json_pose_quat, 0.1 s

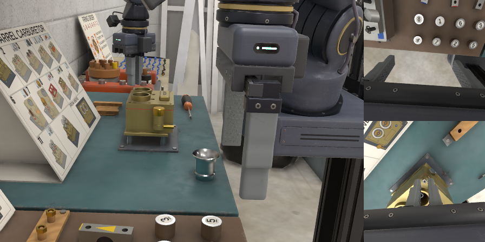R 418 -92 915, 0 0 -100, -62 -78 0, 13. L 260 587 988, 0 0 -100, 0 -100 0, 110. Base. Camera 331 936 1128, -4 -95 -30, -100 3 5
{"right": {"position": [0.418, -0.092, 0.915], "rotation": [0.001, 0.945, -0.328, 0.000], "gripper": 0.013}, "left": {"position": [0.260, 0.587, 0.988], "rotation": [0.001, 1.000, 0.000, -0.001], "gripper": 0.110}, "base": [0.000, 0.000, 0.000]}

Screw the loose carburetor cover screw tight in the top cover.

{"right": {"rotation": [0.002, 0.994, -0.107, -0.001]}, "left": {"rotation": [0.000, 1.000, 0.000, -0.001]}}
